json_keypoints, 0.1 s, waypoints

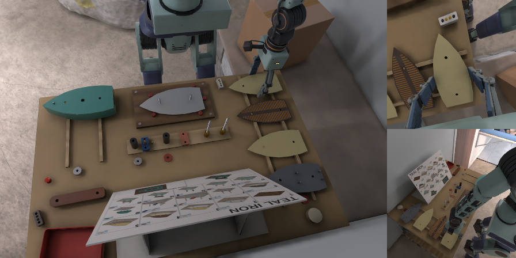R 293 244 31, 0 0 -100, -100 1 0, 91. Base. Camera 795 -154 747, -43 16 -89, 20 98 7
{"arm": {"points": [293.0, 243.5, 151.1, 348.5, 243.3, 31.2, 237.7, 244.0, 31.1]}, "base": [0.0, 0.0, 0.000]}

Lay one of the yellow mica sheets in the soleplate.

{"arm": {"points": [296.0, 206.3, 190.7, 349.8, 206.1, 70.7, 242.3, 206.7, 70.6]}, "base": [0.2, 0.0, 0.000]}
